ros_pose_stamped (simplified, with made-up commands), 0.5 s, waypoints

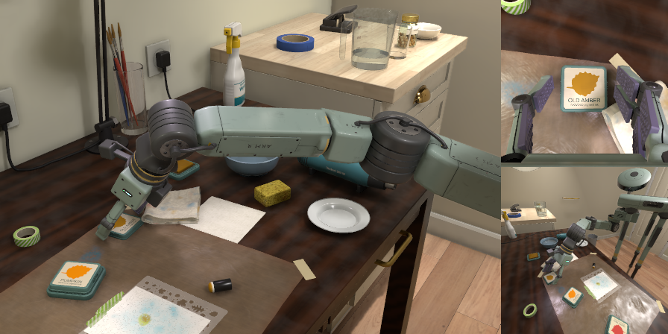R 388 786 24, 32 47 -83, 90 -43 10, 78. Camera -403 575 554, 88 -2 -48, -2 -100 1
pose: {position: {x: 0.3880, y: 0.7856, z: 0.0241}, orientation: {x: -0.799, y: -0.524, z: -0.272, w: 0.113}}
gripper: {position: 0.0784}

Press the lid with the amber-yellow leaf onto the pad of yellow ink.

pose: {position: {x: 0.3880, y: 0.7858, z: 0.0249}, orientation: {x: -0.797, y: -0.526, z: -0.273, w: 0.118}}
gripper: {position: 0.0484}
